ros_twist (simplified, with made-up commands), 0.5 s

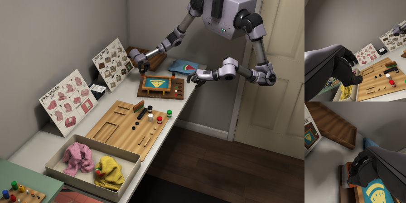R 290 -541 99, 0 0 -100, -97 -24 0, 36, tips 15 22 124, 23 73 126, 5 73 125, -11 40 65, -27 38 59. L 434 181 411, 35 -41 -84, -54 65 -54, 40, tips 15 -19 124, 23 -74 126, 5 -74 125, -11 -40 66, -27 -38 59. Base. Camera 1602 1328 1450, -49 -65 -59, -80 60 1

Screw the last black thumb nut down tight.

right_twist: {linear: {x: 0.000, y: 0.000, z: 0.000}, angular: {x: 0.00, y: -0.01, z: 2.22}}
right_gripper: {position: 0.036}
right_thumb: {thumb_x: 0.000, thumb_y: 0.000, thumb_z: 0.000}
right_index: {index_x: 0.000, index_y: 0.000, index_z: 0.000}
right_middle: {middle_x: 0.000, middle_y: 0.000, middle_z: 0.000}
right_ring: {ring_x: 0.000, ring_y: 0.000, ring_z: 0.000}
right_little: {little_x: 0.001, little_y: 0.000, little_z: 0.003}
left_twist: {linear: {x: 0.000, y: 0.000, z: 0.000}, angular: {x: 0.00, y: 0.00, z: 0.00}}
left_gripper: {position: 0.040}
left_thumb: {thumb_x: 0.000, thumb_y: 0.000, thumb_z: 0.000}
left_index: {index_x: 0.000, index_y: 0.000, index_z: 0.000}
left_middle: {middle_x: 0.000, middle_y: 0.000, middle_z: 0.000}
left_ring: {ring_x: 0.000, ring_y: 0.000, ring_z: 0.000}
left_little: {little_x: 0.000, little_y: 0.000, little_z: 0.000}
cmd_vel: {linear: {x: 0.000, y: 0.000}, angular: {z: 0.000}}
